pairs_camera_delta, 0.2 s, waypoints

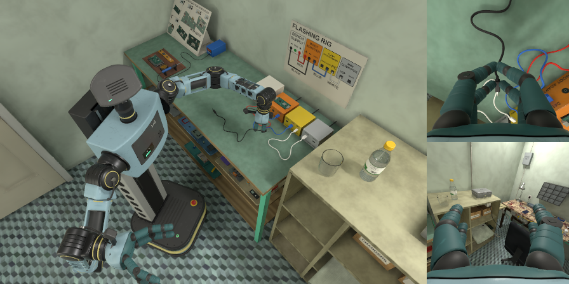R -124 276 664, 99 9 -7, -11 68 -73, 112, tips 19 -66 131, 19 66 131, -19 66 131, -19 -66 131. L 232 -68 1376, 0 60 80, 20 -79 58, 0, tips 19 3 131, 19 -7 132, -19 -10 131, -19 9 131. Base. Camera 1157, -7 -60 -80

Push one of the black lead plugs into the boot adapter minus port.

R: position x=+0 y=+0 z=+0 rotation rx=+0.0 ry=+0.1 rz=+0.0 index index_x=+0 index_y=+0 index_z=+0 middle middle_x=+0 middle_y=+0 middle_z=+0 | L: position x=+13 y=-48 z=+28 rotation rx=-1.1 ry=-12.6 rz=-15.5 thumb thumb_x=+0 thumb_y=-22 thumb_z=-13 index index_x=+0 index_y=+35 index_z=-25 middle middle_x=+0 middle_y=+32 middle_z=-21 ring ring_x=+0 ring_y=-33 ring_z=-22
